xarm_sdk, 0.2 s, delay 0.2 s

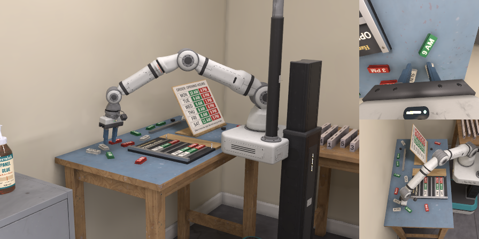R 577 510 64, 14 4 -99, -1 100 3, 40. Base. Camera -1015 1860 669, 63 -74 -24, -76 -65 0
arm.set_servo_cartesian([577.0, 510.3, 64.3, 178.0, 8.0, -179.6])
arm.set_gripper_position(309)
base.move(0.0, 0.0, 0.0)

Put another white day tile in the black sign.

arm.set_servo_cartesian([628.6, 551.4, 57.1, 179.7, 10.0, -167.4])
base.move(0.2, 0.0, 0.0)
